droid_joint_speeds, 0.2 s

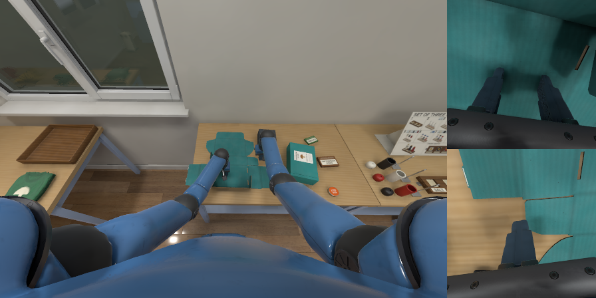R joints 2 33 49 -2 -81 -5, 616 -243 50, 0 -4 -100, -6 100 -4, 0. L joints -25 23 59 0 -82 25, 518 10 15, 1 0 -100, 1 100 0, 50. Torso joints 825. Base. Head 0 55. Camera 99 0 890, 57 0 -82, 0 -100 0

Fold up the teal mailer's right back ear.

[0.05, 0.08, -0.38, 0.00, 0.31, 0.03, 1.00, 0.00, 0.00, 0.00, 0.00, 0.00, 0.00, 0.47, 0.000, 0.000, 0.000, 0.00, 0.00, 0.00]
